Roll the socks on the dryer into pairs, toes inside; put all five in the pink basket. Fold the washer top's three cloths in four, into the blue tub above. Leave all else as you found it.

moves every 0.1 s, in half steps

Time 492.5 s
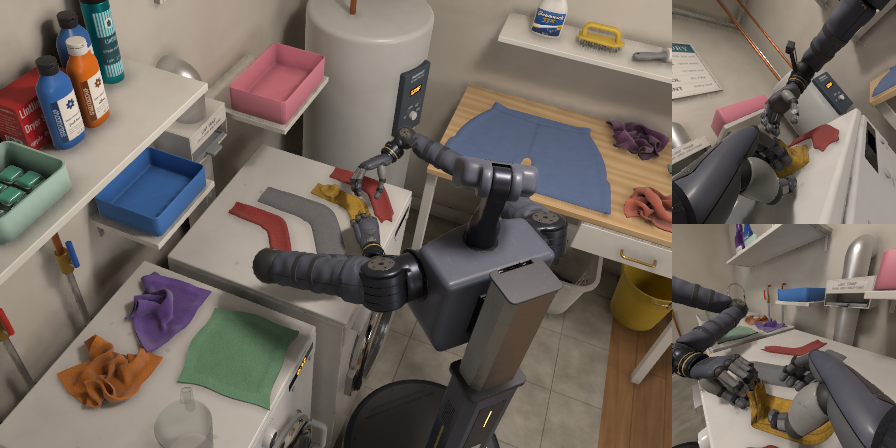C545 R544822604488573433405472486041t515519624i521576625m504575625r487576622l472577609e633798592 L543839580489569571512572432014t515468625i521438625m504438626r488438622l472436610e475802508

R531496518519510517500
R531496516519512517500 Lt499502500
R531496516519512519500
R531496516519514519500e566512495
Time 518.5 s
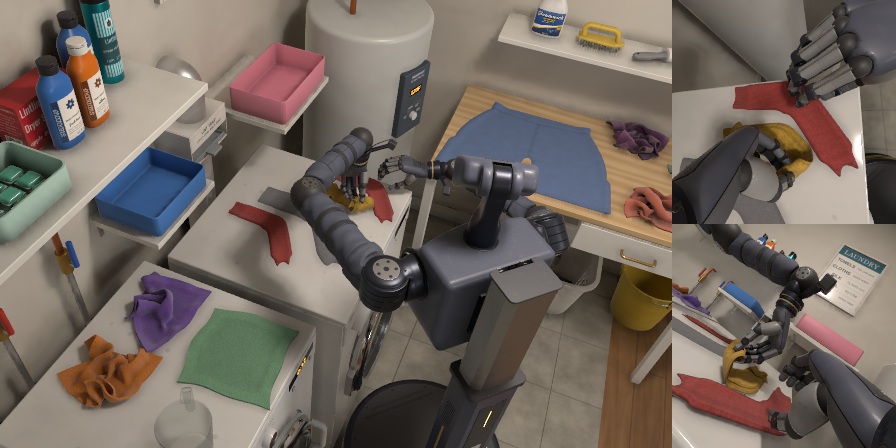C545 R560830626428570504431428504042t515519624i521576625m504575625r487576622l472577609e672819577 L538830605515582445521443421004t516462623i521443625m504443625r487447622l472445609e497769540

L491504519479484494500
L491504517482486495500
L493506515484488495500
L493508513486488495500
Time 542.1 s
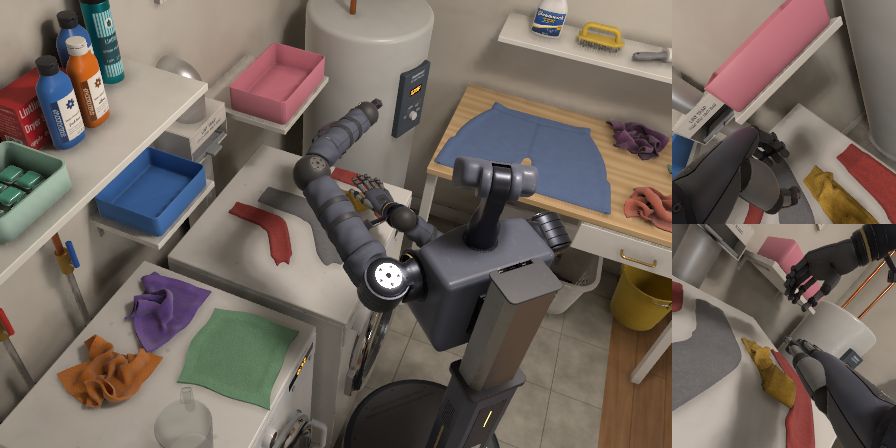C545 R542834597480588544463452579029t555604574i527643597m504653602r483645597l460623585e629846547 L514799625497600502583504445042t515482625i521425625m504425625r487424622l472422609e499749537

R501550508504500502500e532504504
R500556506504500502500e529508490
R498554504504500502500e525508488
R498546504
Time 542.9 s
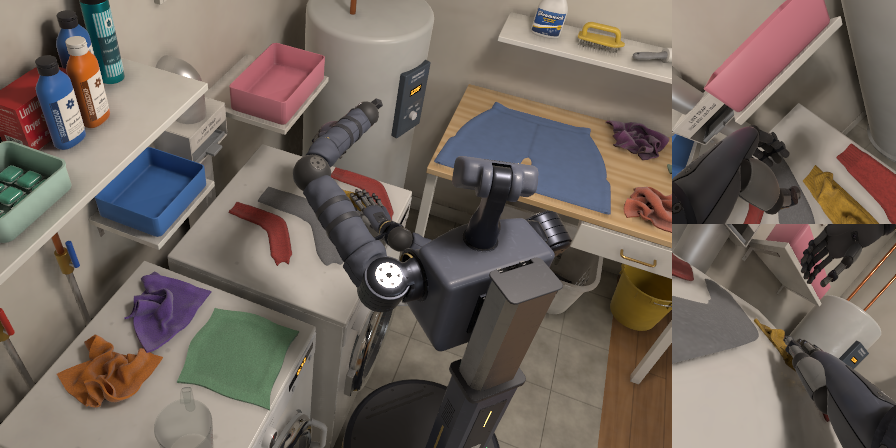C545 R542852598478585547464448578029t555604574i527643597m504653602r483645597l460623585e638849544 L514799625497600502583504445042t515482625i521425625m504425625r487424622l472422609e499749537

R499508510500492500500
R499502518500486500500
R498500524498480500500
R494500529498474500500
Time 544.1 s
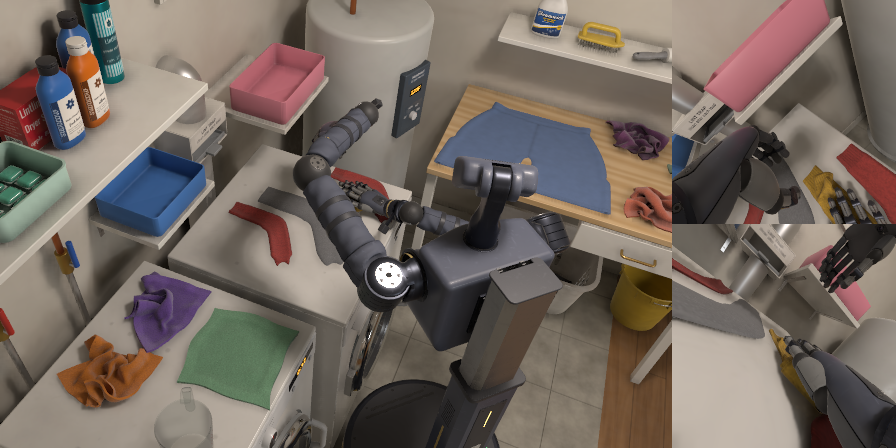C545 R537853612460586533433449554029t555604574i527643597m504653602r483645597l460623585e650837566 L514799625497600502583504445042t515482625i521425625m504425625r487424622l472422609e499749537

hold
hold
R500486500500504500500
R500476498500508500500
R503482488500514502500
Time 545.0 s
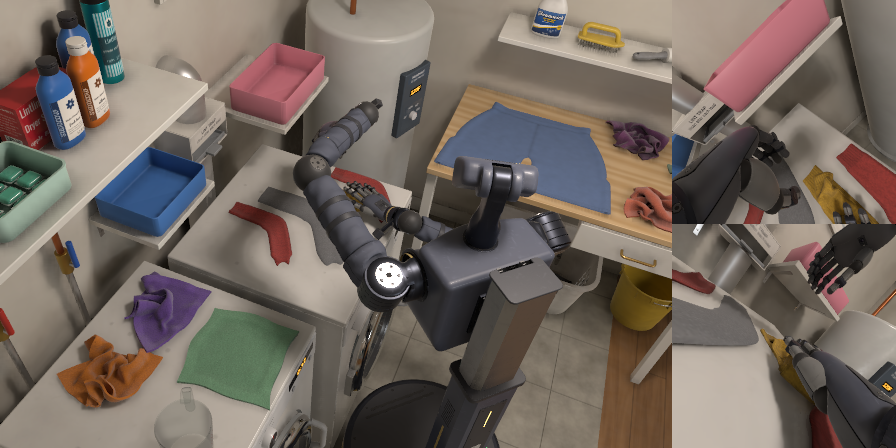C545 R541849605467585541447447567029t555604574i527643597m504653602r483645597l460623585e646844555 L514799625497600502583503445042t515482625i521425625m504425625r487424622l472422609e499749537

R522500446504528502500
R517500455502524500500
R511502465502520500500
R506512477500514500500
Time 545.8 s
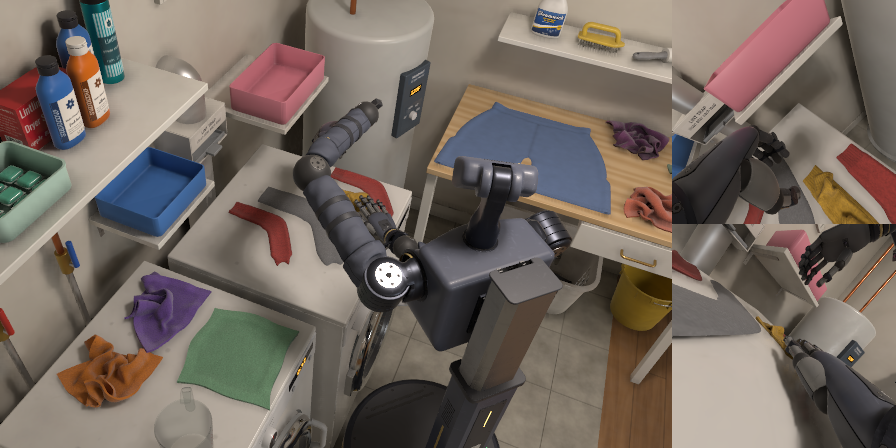C545 R545855594477584549465446576029t555604574i527643597m504653602r483645597l460623585e642851538 L514799625497600502583504445042t515482625i521425625m504425625r487424622l472422609e499749537

R499508514500490500500
R502502522500484500500
R500502528500478500500e535484545
R498500532500474500500
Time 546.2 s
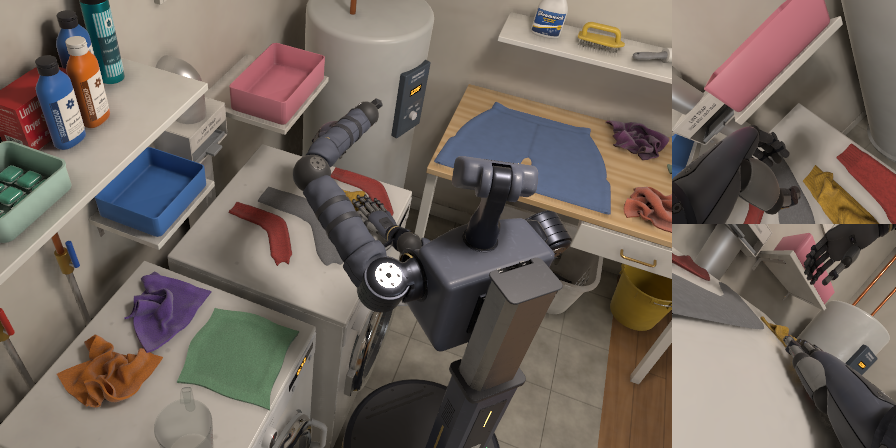C545 R545856598471584546456445571029t555604574i527643597m504653602r483645597l460623585e647849544 L514799625497600502583504445042t515482625i521425625m504425625r487424622l472422609e499749537

R496500532500474500500
R495500534500472502500
R493498535500472502500
R494498529498476500500
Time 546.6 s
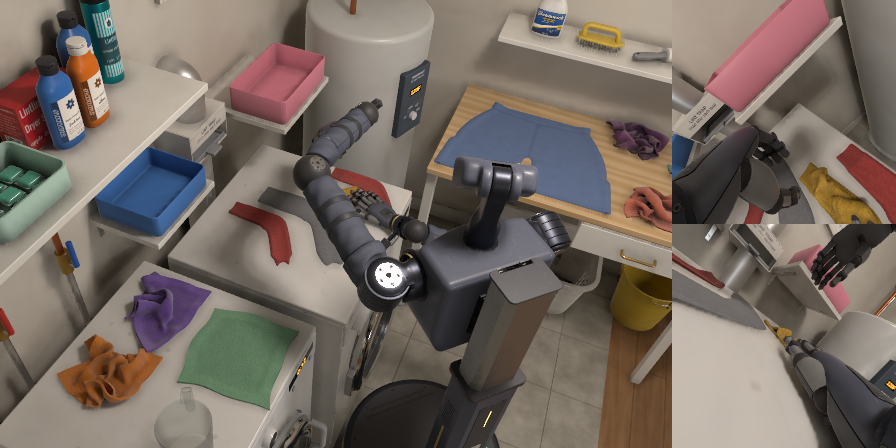C545 R543856605462584540442445560029t555604574i527643597m504653602r483645597l460623585e654843556 L514799625497600502583504445042t515482625i521425625m504425625r487424622l472422609e499749537

R496500522498482500500
hold
R500498502
hold
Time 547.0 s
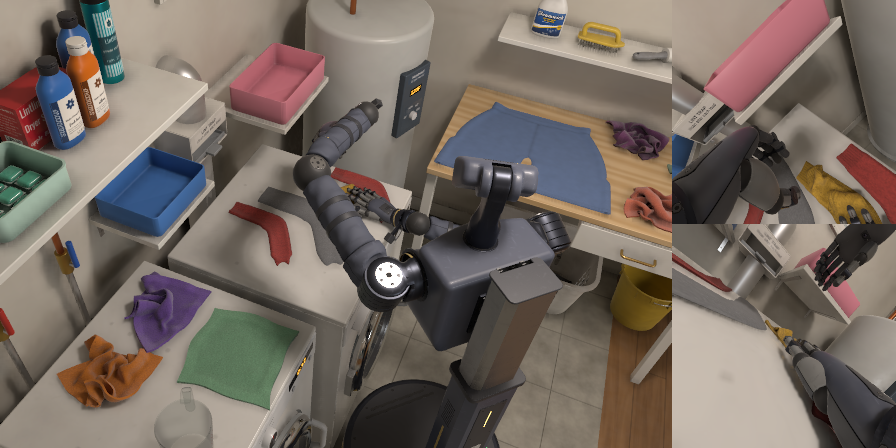C545 R543856608459584536437446556029t555604574i527643597m504653602r483645597l460623585e656840561 L514799625497600502583504445042t515482625i521425625m504425625r487424622l472422609e499749537

R500500500500500500500
R500500500
R501500492500506500500
R503500480500514500500
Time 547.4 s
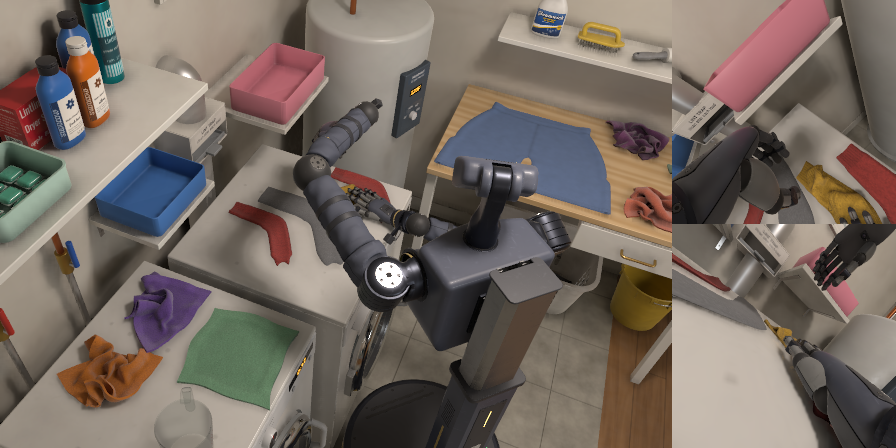C545 R543856607460584537439446558029t555604574i527643597m504653602r483645597l460623585e656841560 L514799625497600502583503445042t515482625i521425625m504425625r487424622l472422609e499749537

R502500470502522500500
R501500464502528500500
R503500460500532500500e462532443
R503500460500532500500e460526443
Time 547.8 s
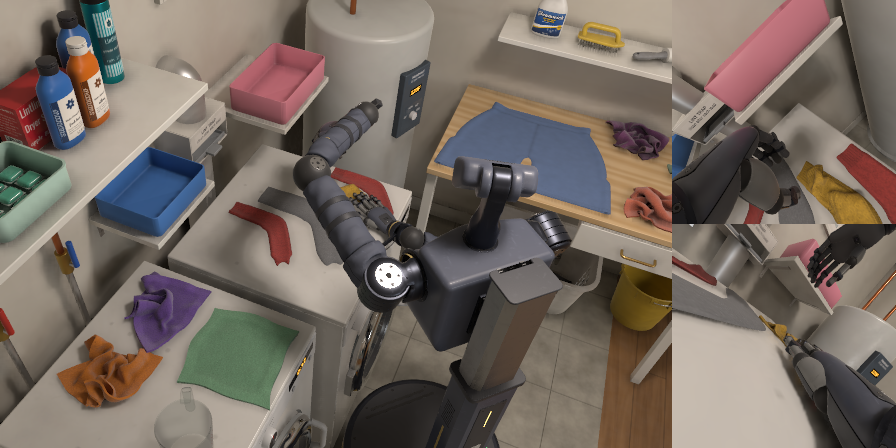C545 R544856599469584545453445569029t555604574i527643597m504653602r483645597l460623585e649848548 L514799625497600502583504445042t515482625i521425625m504425625r487424622l472422609e499749537

R503498462500530498500
R503500464500528498500
R502500472500522500500
R501500480500516500500
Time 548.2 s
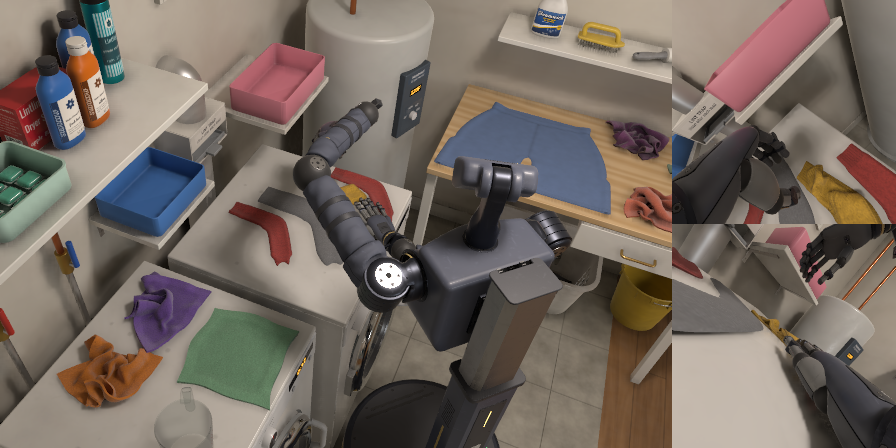C545 R545856592478584550467445577029t555604574i527643597m504653602r483645597l460623585e641851536 L514799625497600502583504445042t515482625i521425625m504425625r487424622l472422609e499749537

R501500490
R502502498500502498500
R500500500
hold
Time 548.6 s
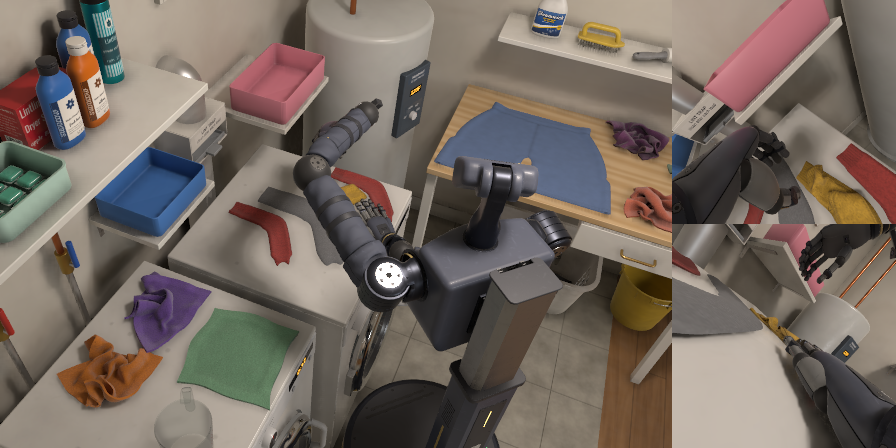C545 R545856592480584550469446578029t555604574i527643597m504653602r483645597l460623585e640852535 L514799625497600502583504445042t515482625i521425625m504425625r487424622l472422609e499749537

hold
hold
R502482504 L501502486500506500500
R505462508500498500500 L502504472500512500500t500499500i500501500
R505450512500496500500 L501504458500518500500e459488465
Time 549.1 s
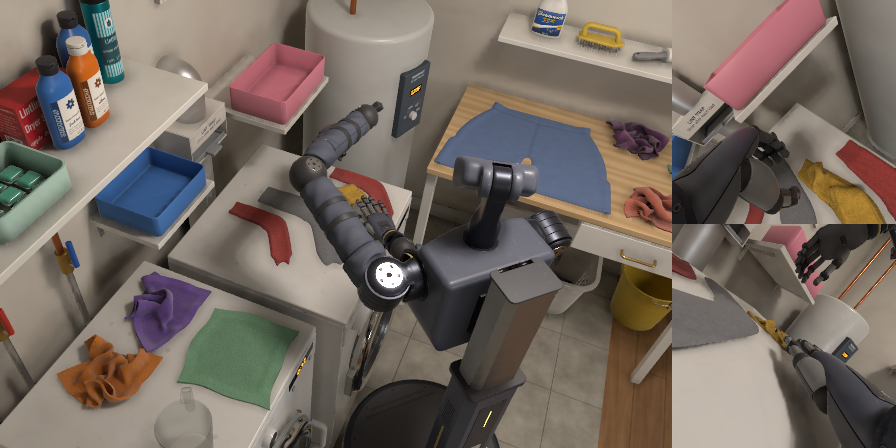C545 R546852592479584550468446578029t555604574i527643597m504653602r483645597l460623585e639852536 L514799622497600502581504441042t515482625i521425625m504425625r487424622l472422609e496748535

R507444518500494500500 L500506450500522500500e453488457
R514444531498488500500e516484555 L502508444500524500500e448494452
R523448544496482498500e537470588 L504508440500526500500m500501500l500501500
R531452560494476496500e549460595 L504510444498526500500
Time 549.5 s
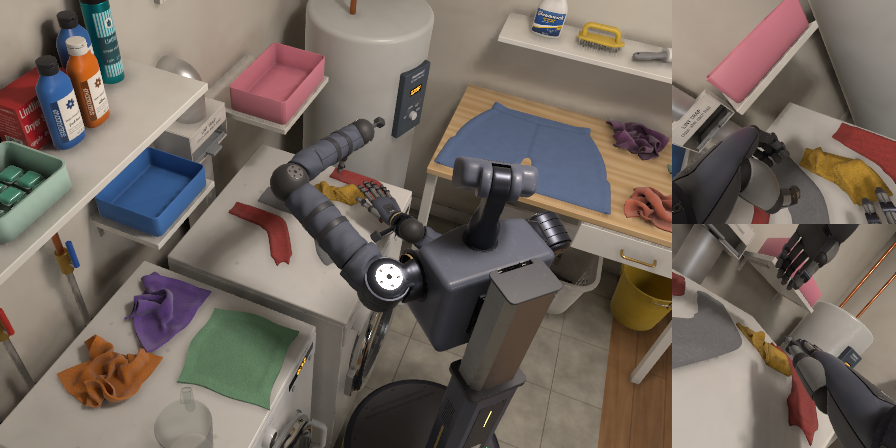C545 R549840599476585547461447575029t555604574i527643597m504653602r483645597l460623585e642848548 L515801610497600503569504427041t515481625i521425625m504425625r487424622l472422609e485747524

R533454568492472495500e552456584 L504508450498524498500
R531460560492476497500e545460567 L503506458500518498500
R523468544494482498500 L502504470500512500500
R512484523498490498500 L501502484
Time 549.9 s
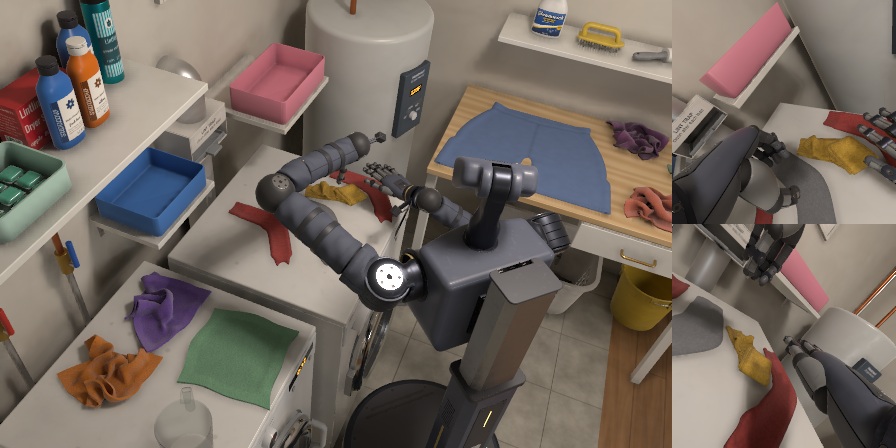C545 R555831611471588537446453570029t555604574i527643597m504653602r483645597l460623585e652839563 L515803600498600503557504418041t515481625i521425625m504426625r487424622l472423609e478747516

R505496508
hold
hold
Rr499501498
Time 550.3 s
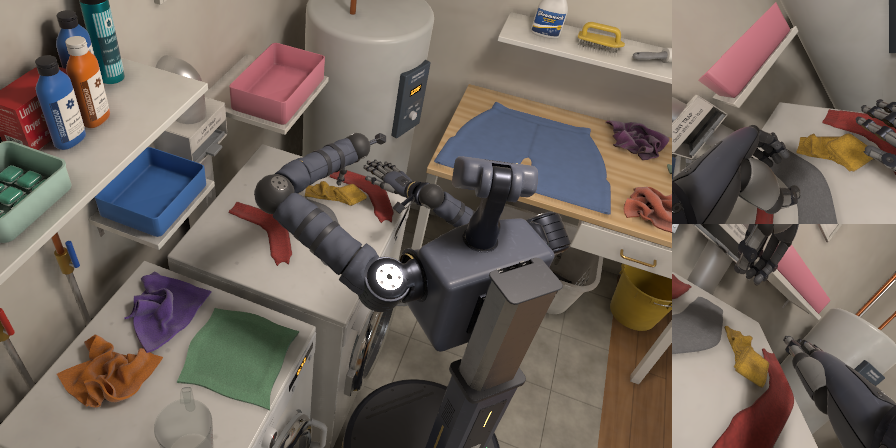C545 R555831612471588537445453569029t555604574i527643597m504653602r483645597l460623585e653838564 L516803600498600503557504418041t515481625i521425625m504426625r487424622l472423609e478747516

Rt511492505i499495506m500498503 L500500500500502500500
Rt523467521i497489512m500487512r501496504l500499501
Rt514437539i495474522m500471520r503485515l503494507
Rt480414545i496473519m500465518r504475519l508488513
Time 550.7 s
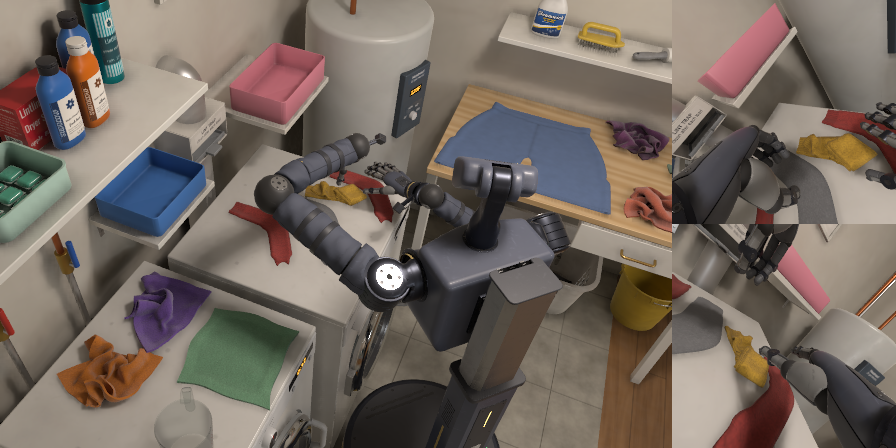C545 R555831612471588537445453569052t576561603i523625614m504632618r484637606l462619589e653838564 L515803600498600503557504418041t515481625i521425625m504426625r487424622l472423609e478747516

Rt442414530m500468511r504470518l510485514
Rt450444512i499486507m500481504r502480510l507490508
Rt466471499r501486506l503496503
Rt487489497l502497503
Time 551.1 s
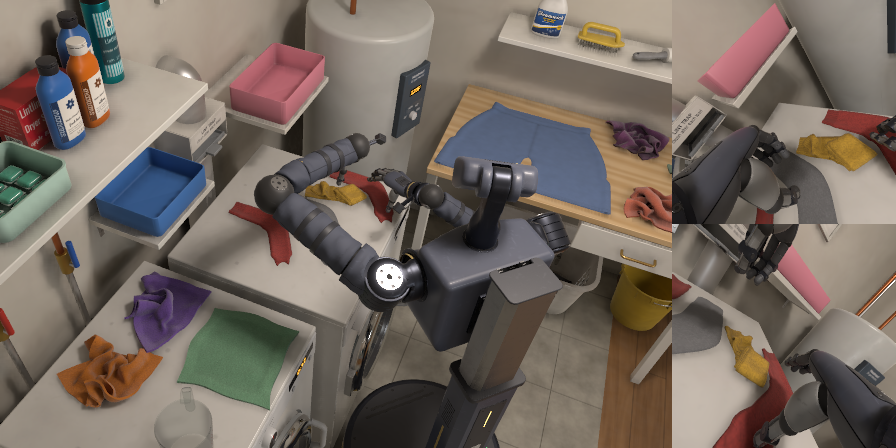C545 R555831612471588537445453569096t520491624i522607624m504607625r487609621l470607600e653838564 L515803600498600503557504418041t515481625i521425625m504426625r487424622l472423609e478747516

Rt493495498m500499500
R498498506498498500500t497503500i499495501m500494500r500494500l502494504 L502500498
R496496526496490496500t499508502i499497501m500498500 L511502491500504500500
R494492551491482493500t500514503i500495502m500496501r500493500l500496502 L521502482500508500500
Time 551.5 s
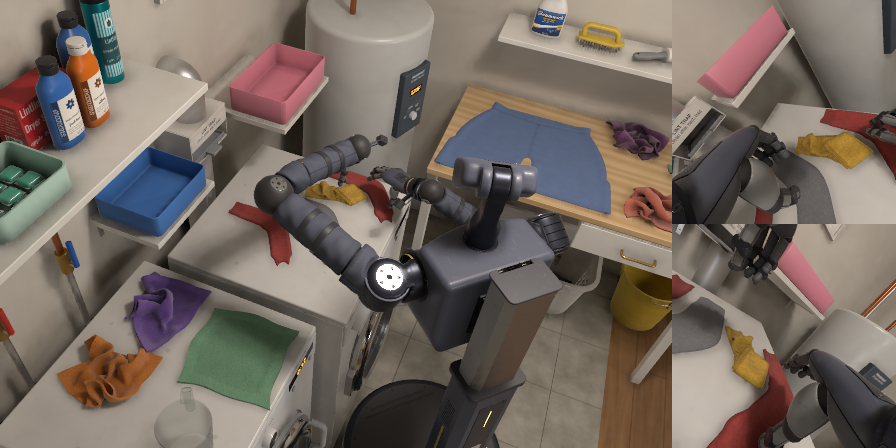C545 R554830616471590533440456567095t515493624i521603625m504604625r487602622l472601604e653836567 L517803598498600503555504416041t515481625i521425625m504426625r487424622l472423609e478748516

R491490573489476489500t500505500i500494500m500494500l500497502 L530506474500512500500
R486486583487472487500t500503499i500489500m500489500r500495500l500494503 L538508467500516500500
R480488576487474487500t500500499m500491500r500496500l500497501 L542508465500518500500
R472490560489476487500t500504500r500492500l500496502 L542508467500518500500e500494496
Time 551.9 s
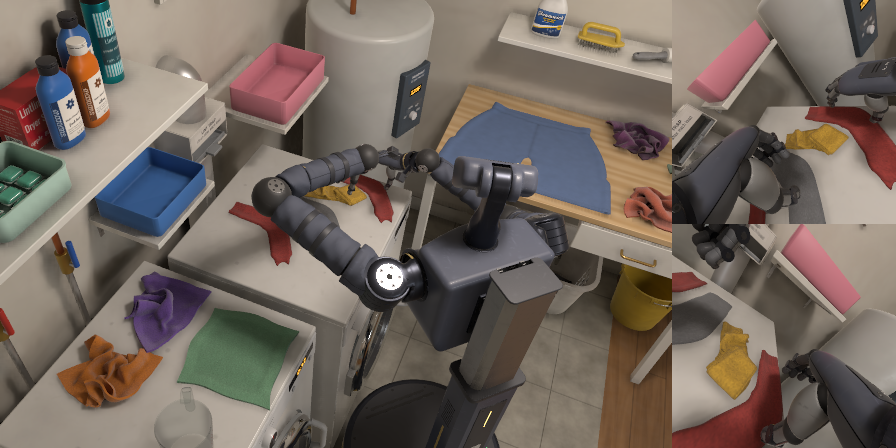C545 R551828632475595519424469557079t515499624i521592625m504593625r487596622l473595607e650823580 L526805591498600504544504410041t515481625i521425625m504426625r487424622l472423609e476748514

R463498543491480487500t500506500i500496500m500495500r500496500l500496502 L542510471500516498500
R456504531491484487500t500504501i500498501m500499500r500492500l500495502 L540512475498514498500
R450512526491486487500t500508501i500495501m500498500r500494500l500495501 L539520487498514500500
R446516528491486487500t500504500i500496500m500495500l500494501 L540528501500512500500
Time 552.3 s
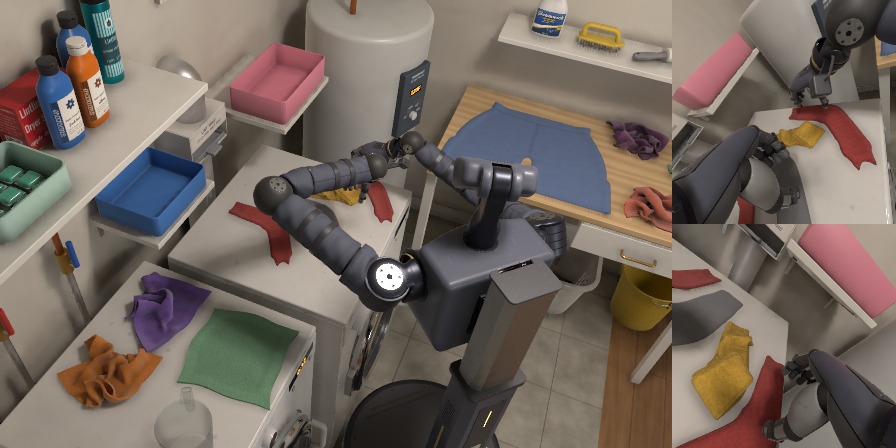C545 R541830639484598509415482549068t515506625i521588626m504590625r487588622l473588609e637813586 L535808587499600503534504406041t515481625i521425625m504426625r487424622l472423609e477748515

R448522528493486486500i500498499r500495500 L545540513500512500500
R450522526493488486500t500503499i500495499m500495500r500495500l500495500 L550548524500512500500
R454520523495492486500m500495500r500495500 L553554532500512500500e536524551
R461518519497492488500t499504500i500495500m500495500r500495500l500496500 L553558538500512500500e538530551
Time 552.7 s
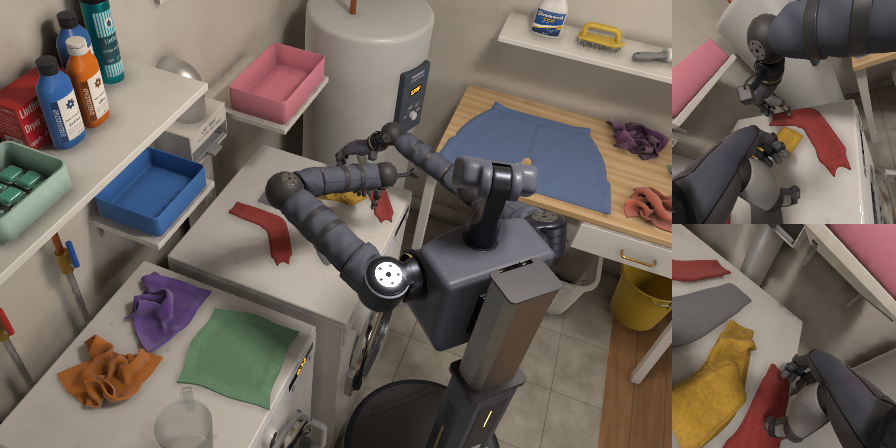C545 R530835644494600503409493541058t515510624i521583625m504583625r487582622l473582609e620802587 L546819593499600503525503403041t515481625i521425625m504426625r487424622l472423609e483753525

R475514514497494492500t499504500i500495500m500495500r500495500l500497500 L553558540500510500500e542534551
R485510509498498496500t500504500i500495500m500495500r500495500l500496500 L551558540500508500500e546536549
Rt500504500i500495500m500495500 L547552539502508500500e539534539
Rt500504500i500495500m500495500r500497500l500497500 L539546535502508500500e534532532
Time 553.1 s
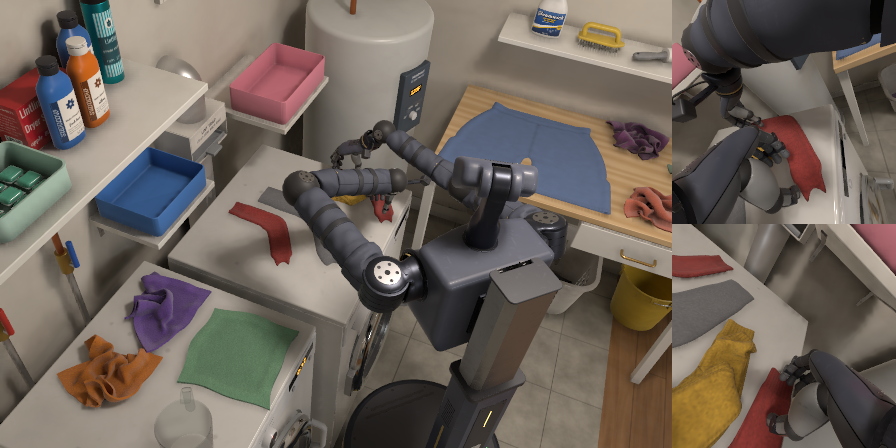C545 R527836646497600501408496540047t515515624i521577625m504577625r487577622l472578609e611796586 L557832602499600503518503402041t515481625i521425625m504426625r487424622l472423609e493761536

Rt500504500 L530536526502506500500e528526524
Rt500502500i500499500m500499500 L521524516502504498500e521518516
R500500500t500506499i500497500m500498499 L511512507
Rt500500499i500501500m500499500 L502502502500500500500
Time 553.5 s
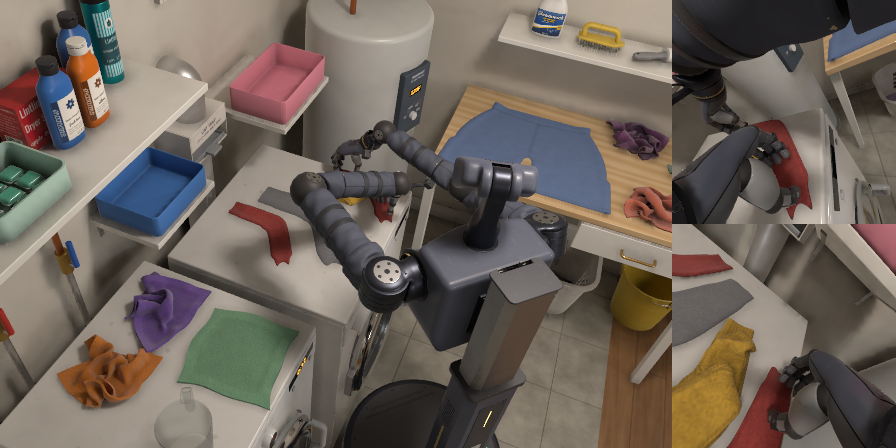C545 R527836646497600501408496540039t515520624i521573625m504574625r487575622l472577609e611796586 L560836606500600504516504401041t515481625i521425625m504426625r487424622l472423609e498765540

Rt500505500i500498500m500498500
Rt500499500i500501500m499500500
R500502500t500500501 L500502500
R498508500m500501500 L496508500
R494516498500498500500 L494516500
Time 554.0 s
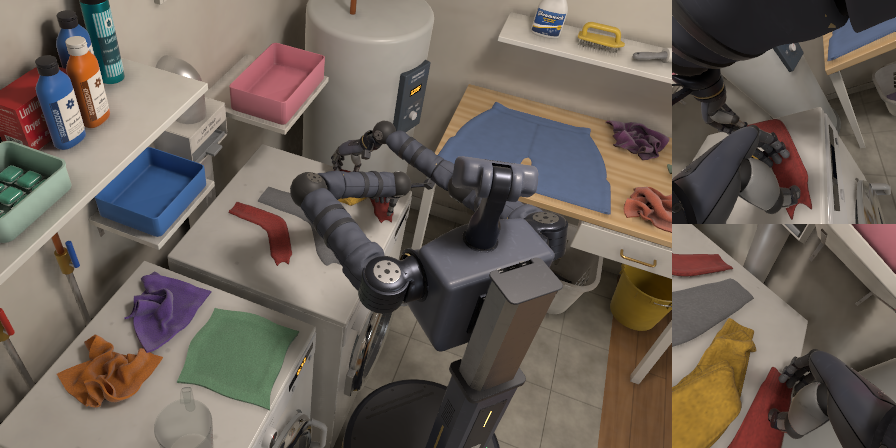C545 R527837646496600501408496540039t515520624i521574625m504574625r487575622l472577609e611796586 L560837606499600503516504401041t515481625i521425625m504426625r487424622l472423609e498765540

R494520498 L494520500
R494518498t500501500r500498500l500498500 L496518500t500498499r500503500l501502500
R498510498t500506499i500498500m500499500 Lt501493499i500503500m500502500r500507500l501506500
R504502498t501513497i500495499m500497499r500494500l500495500 L498502502t501487497i500506499m500504499
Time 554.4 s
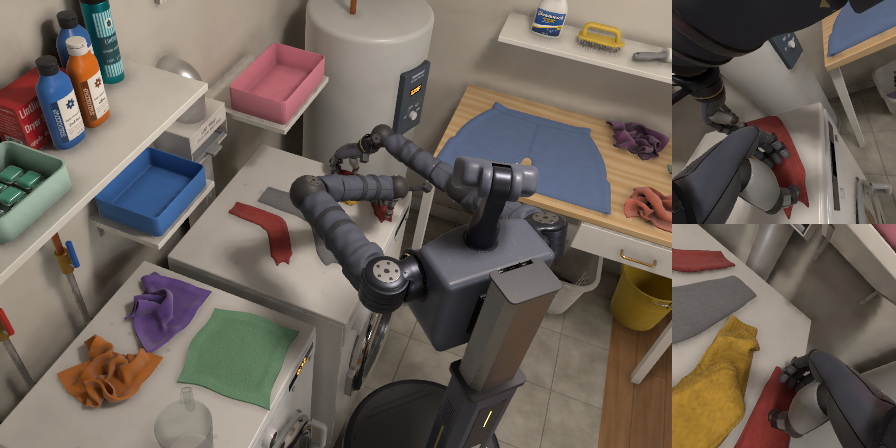C545 R526840646496600501408496539038t515521624i521574625m504574625r487574622l472575609e609796585 L559840606499600503516503401038t515479624i521426625m504426625r487427622l473425609e497767540

R506504500t502518496i500491499m500495499 L498502506t501482496i499509498m501505498l500504500
R504502500t501515497m500495499r500496500l500496500e510500505 L498502506t501485497i499508499m500505499r500503500l500503500
R504500498t501510498i500494499m500496500r500497500l500496500 L500500504i500506499m500504499l500503500
R504498498t500506499i500495499m500496500r500496500l500496500 L500498504t500495499i500505500m500504500r500504500l500504500
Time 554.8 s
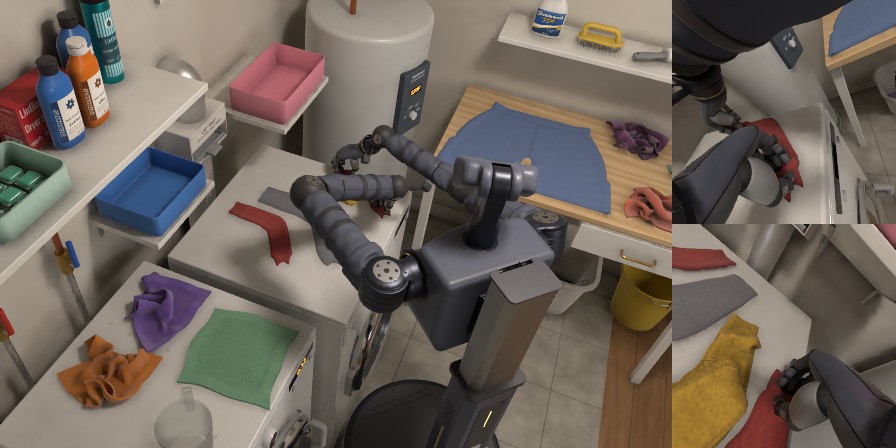C545 R527841645497600501408496539013t516538621i521565624m504569624r487568622l472570609e611797586 L559841607499600503516503401012t516461621i520436624m504432624r487433622l473430609e498767540

R504500498t500504499i500495499m500496500r500495500l500495500 L500500504t500496499i500504499m500504500r500504500l500504500
R504500500t500504499m500496499 L498500504t500496499i500504499m500504500r500504500l500504500
R504500500i500497500m500496500r500497500l500497500 L498500504m500504500r500503500l500503500
R504498498t500503500i500497500m500497500r500497500l500497500 L500500504t500497500i500503500r500503499l500503500
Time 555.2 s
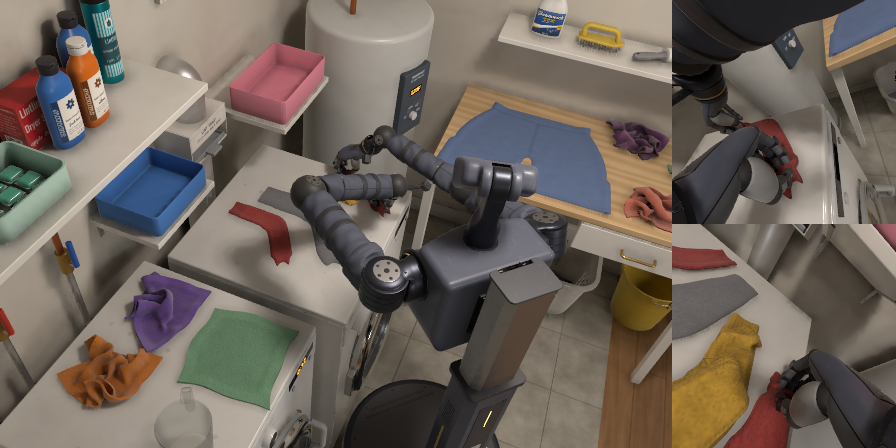C545 R528841645497600501408496539004t516543620i521560623m504564624r487563622l472565609e613798586 L559841608499600503516503401004t516457620i521440623m504437624r487437622l473435609e498768540

R506498496t500503500 L500500504m500502500
R506500498t500503499i500497499m500498499r500497500l500497500 L500498504t500497500i500503500m500502500r500503500l500503500
R504500500t500504499i500496499m500497500r500497500 L500500504t500496499i500504500m500503500l500503500
R504500498l501498500 L500500504r500503500l500503500
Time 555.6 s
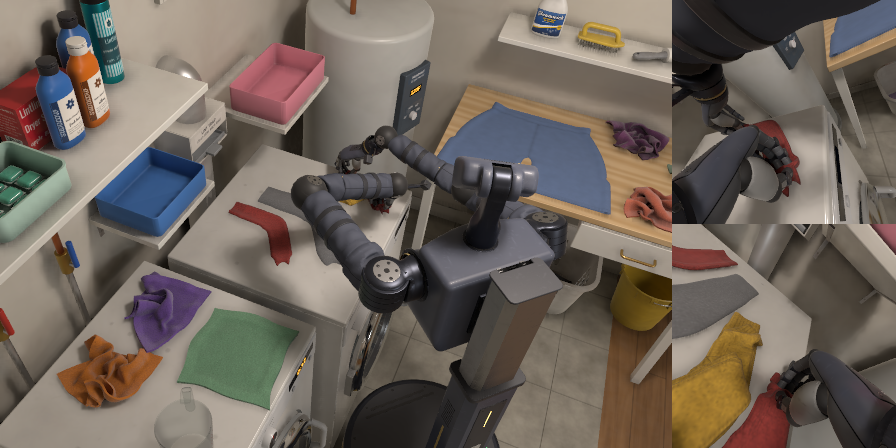C545 R529841645497600501408496539000t516545620i521559623m504561624r487560622l472562609e614799586 L559841609499600503516503401001t516456621i521441624m504440624r487440622l472439609e498768540

R504500498m500498500 L498500504t500495499i500505499m500503500r500503500
R504500498t501504499i500495499m500498500r500498500l500498500 Lt500494498i500505498l500502500
R504500498l500498500 L500500504m500502499r500502500l500502500
R504500498t501505499 L500500504t501493497i500506498m500502499r500502500l500502500
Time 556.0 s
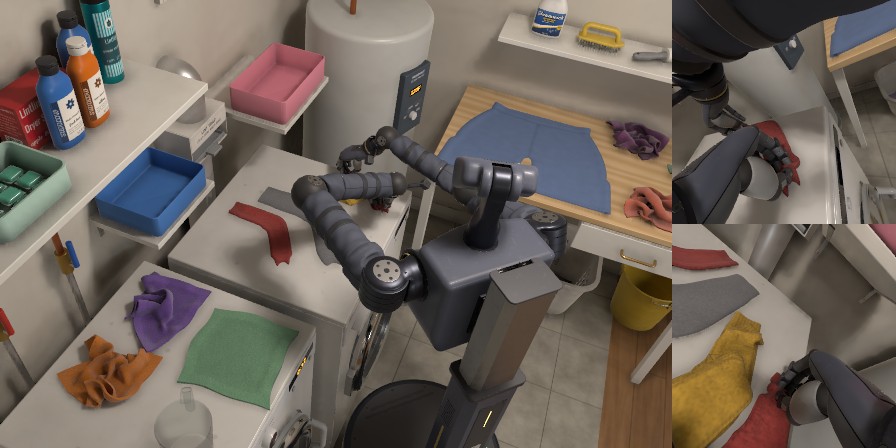C545 R530841644496600501408496539000t516545621i521559624m504559624r487558622l472560609e616800586 L559841610499600503516503401000t516455621i521442624m504442624r487443622l472441609e498768541

Ri500494498m500498499r500499500l500498500 L500500502t501494498
Rt500506498r500499500
Ri499493498m500497499r500498500 Lm500501500l500501500
Rl500499500 Li499507498
Lt500493497m500501500
Rt501507498 Lr500501500
Ri500493498 Lm500502500
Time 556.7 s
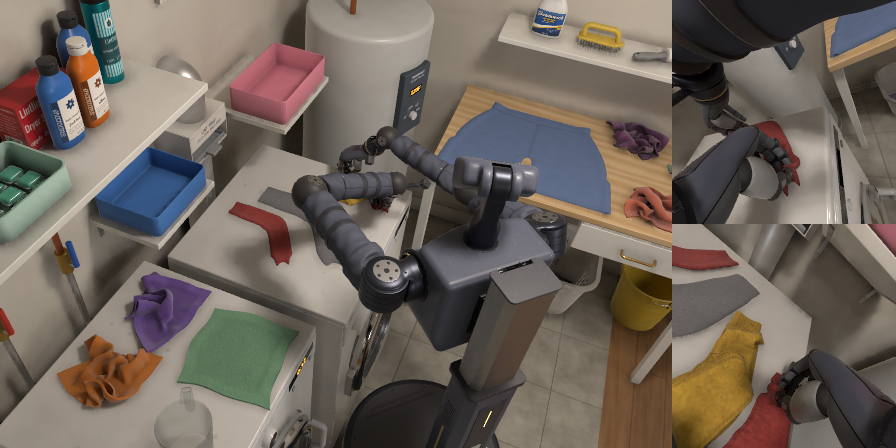C545 R530841644496600501408496539000t516545621i521559625m504557624r487555622l472557609e616800587 L559841610499600503516503401000t516455621i521442625m504444624r487445622l472443609e498768541

Rl500499500 Ll500501500
R500498500t501507497i500492498m500497500r500499500 L500498500
R502488502 L500488502i500508498
R504476504t501508497i500491497m500497499l500499500 L502476504r500501500
R504466504m500497499r500499500 L506464504t501492497
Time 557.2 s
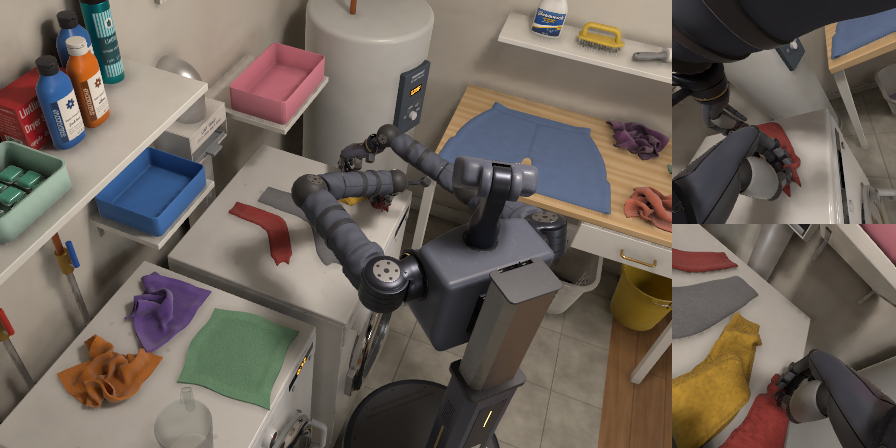C545 R530838644497600501408496539000t516545622i521558625m504556625r487554622l472556609e616799587 L559838610499600503516503401000t516456621i521443625m504445624r487446622l472444609e498767541

R504458504 L506458504l500501500e504472500
R504454502r500499500l501499500 L504454502m500502499e502470498
R502450500t500509496i499491497 L502452500t501491497i499508497e498470494
R496448496 L496446496r500501500e493470490
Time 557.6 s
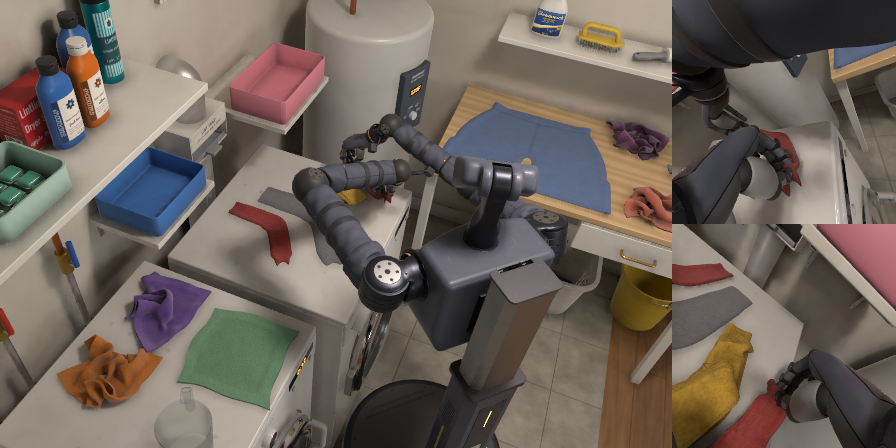C545 R531828645496600501408496539000t516545622i522558625m504556624r487553622l473555609e617795589 L560828611499600503516504401000t516455622i522443625m504445624r487447622l472445609e499760540

R489446493 L487444493e487468485
R481448485r500499500 L481450487e483470481
R470456480 L472458480
R458474471 L460472471
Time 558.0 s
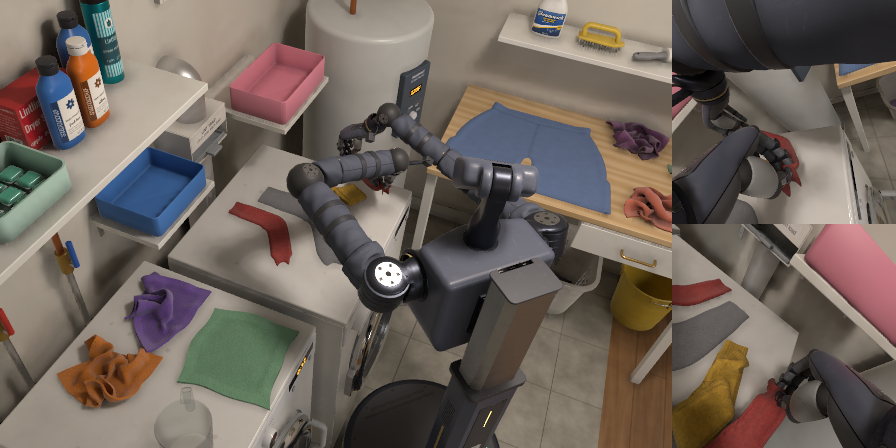C545 R527817642496600501408496539000t516545622i521558625m504556624r487553622l473555609e614789589 L556817608499600504516504401000t516455622i521442625m504445624r487447622l472445609e494754536

R445486462 L445486462
R432494453e463472487 L432492455e442492444
R428494449e463460487 L428494451e441492436
R439494456e463466485 L438496454
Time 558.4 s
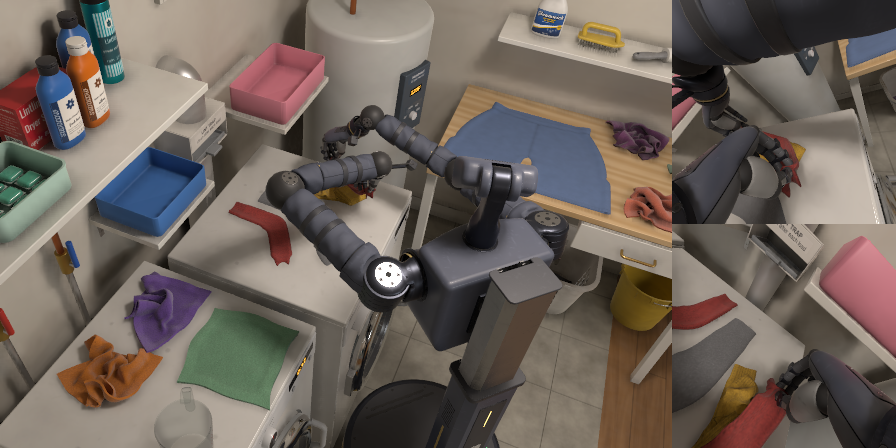C545 R513815632497600501408497539000t516545622i521558625m504556624r487552622l473555609e605783586 L542815599500600504516504401000t516455622i521442625m504445624r487447622l472445609e482752524

R455496467e471476486 L453498467
R479498486 L477500484
R496500498 L496500496
hold
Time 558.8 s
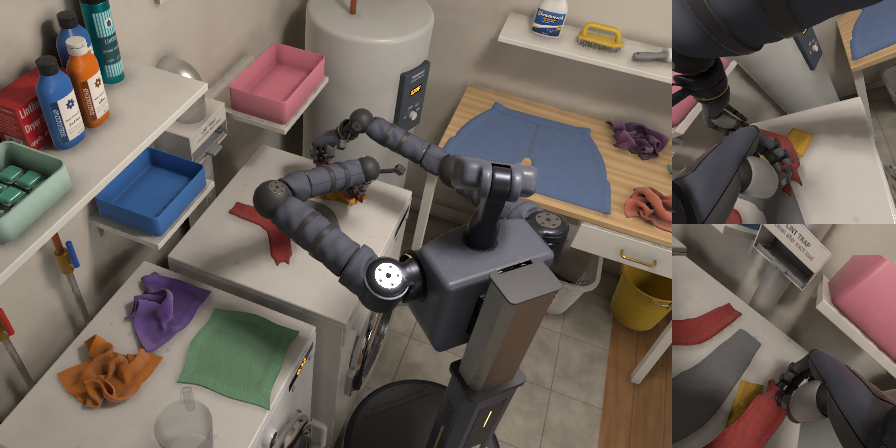C545 R507814628497600501408496539000t516545622i521558625m504556624r487552622l473555609e601780584 L535814594500600504516504401000t516455622i521442625m504445624r487447622l472445609e477753517

hold
hold
hold
hold
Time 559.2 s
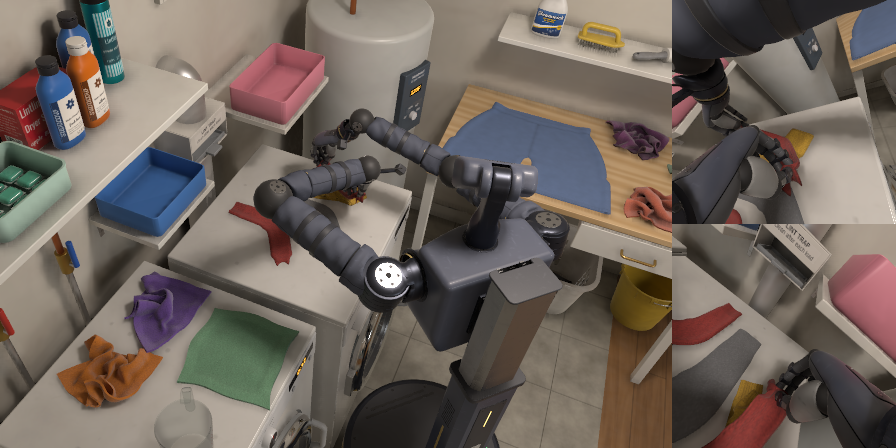C545 R507814628496600501408496539000t516545622i521558625m504556624r487552622l473555609e601780584 L535814594499600503516503401000t516455622i521442625m504445624r487447622l472445609e477753517

hold
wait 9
R502498502 L502500502 B500500501
R504498502 B500500502
R504500502 L504500502 B500500504
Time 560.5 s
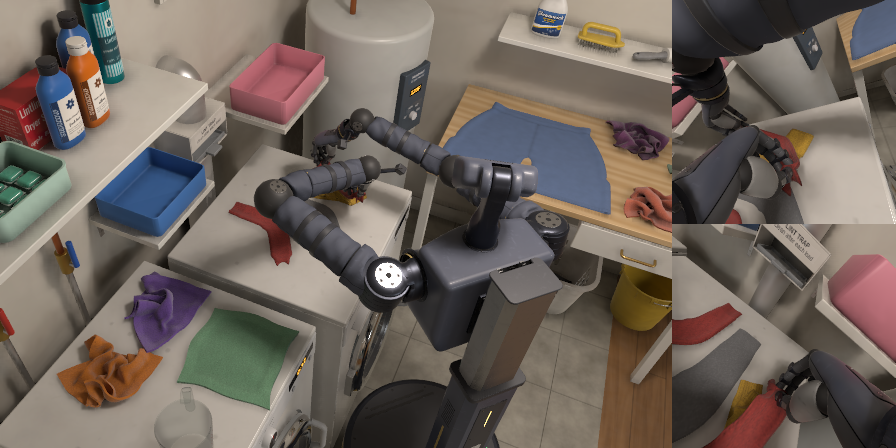C545 R507814628496600501408496539000t516545622i521558625m504556624r487552622l473555609e601780584 L535814594499600503516503401000t516455622i521442625m504445624r487447622l472445609e477753517

R504500502500502500500 L504500502 B500500506
R506500504 L504498502 B500500508
R510500505500502500500 L506498504500502500500 B500500509
R515500509500502500500 L510500505500504500500 B500500510
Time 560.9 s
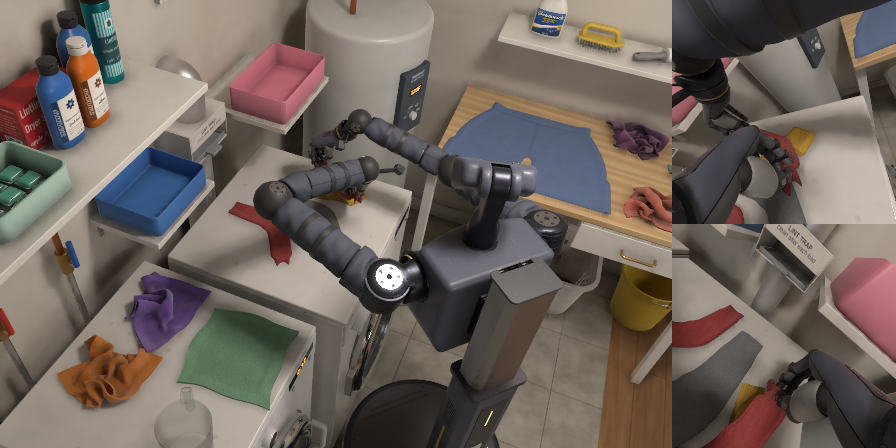C545 R505814627496600501408496538000t516545622i521558625m504556624r487552622l473555609e600781585 L534814593499600503518503402000t516455622i521442625m504445624r487447622l472445609e477753516

R517500513500504500500 L515500507500504500500 B500500511
R519500513500504500500 L517500509500504500500 B500500512
R523500512500504500500 L519500511500504500500 B500500513
R525500514500504500500 L519500511500504500500 B500500514
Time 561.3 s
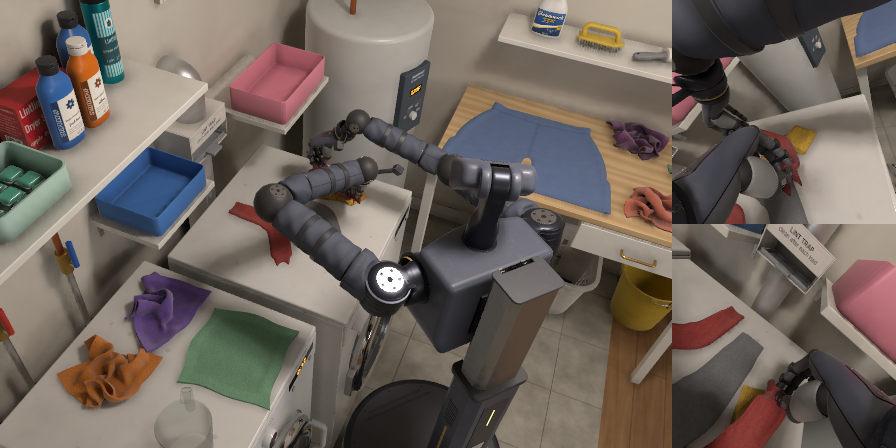C545 R504814626496600501407496537000t516545622i521558625m504556624r487552622l473555609e600782587 L533814593499600503518503402000t516455622i521442625m504445624r487447622l472445609e478753514

R527500518500506500500 L521500510500506500500 B500500515
R529498518500506500500 L523500512500506500500 B500500517
R531498518500506500500 L523498514500506500500 B500500518
R532500520500506500500 L525498514502506500500 B500500519
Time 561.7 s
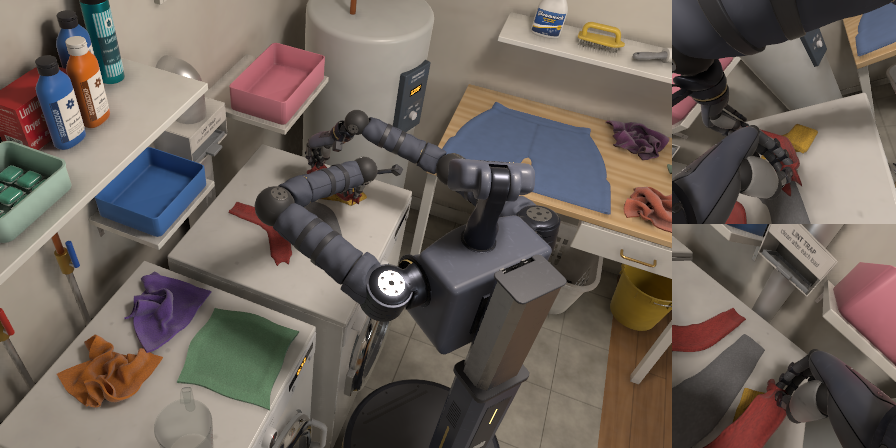C545 R503814625496600501407496537000t516545622i521558625m504556624r487552622l473555609e600784591 L532814592499600503519503402000t516455622i521442625m504445624r487447622l472445609e479753511

R536500523500506498500 L527500514502506500500e518496521 B500500519
R538500525500506498500 L529500516500506500500 B500500520
R540500525500508500500 L531500518500508500500 B500500521
R542500525500508500500 L533500518500508500500 B500500522
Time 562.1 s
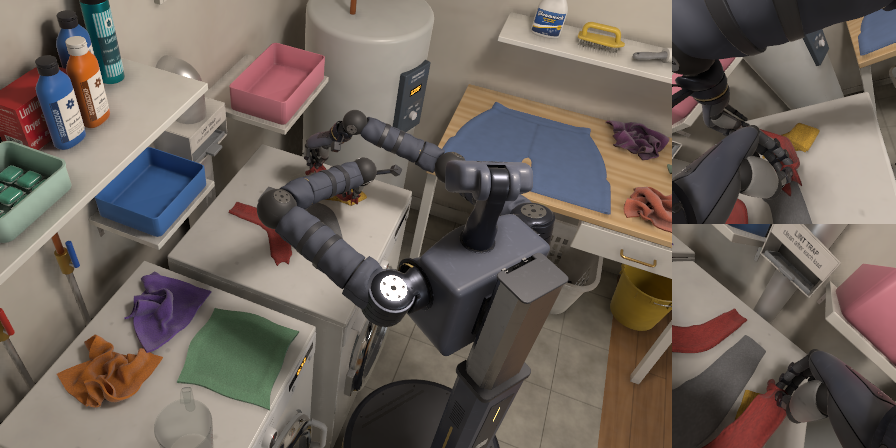C545 R502814625497600501407496536000t516545622i521558625m504556624r487552622l473555609e600786594 L531814592499600504520504402000t516455622i521442625m504445624r487447622l472445609e480753509

R542500527500508500500 L533500518500508500500 B500500522
R544500527498508500500e542502519 L534500520500508500500 B500500523
R546500529500508500500 L534500522500508500500 B500500523
R546498531500508500500 L536498521500510500500 B500500523
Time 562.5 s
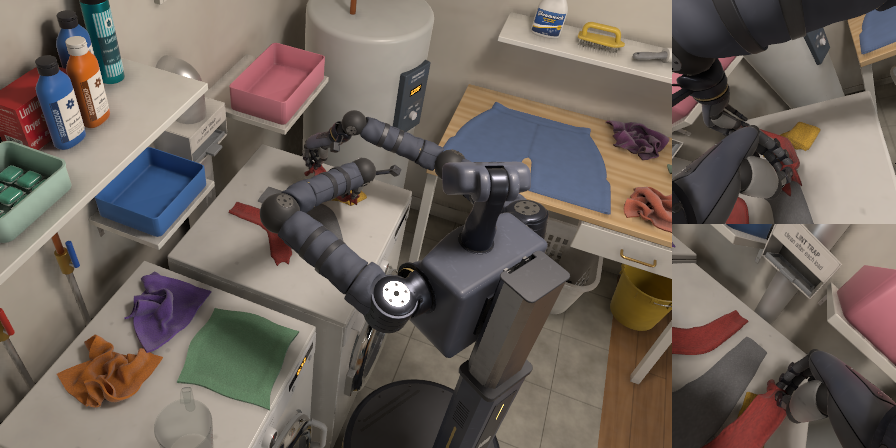C545 R501814624496600501406496535000t516545622i521558625m504556624r487552622l473555609e601787598 L531814591499600503521503402000t516455622i521442625m504445624r487447622l472445609e482754506

R546500531500510500500 L538498519500510500500e520494523 B500500524
R546500529500510500500 L536500519502508500500 B500500524
R546498529500508500500 L536500521502508500500 B500500524
R549498532500508500500 L538500521500510498500 B500500524
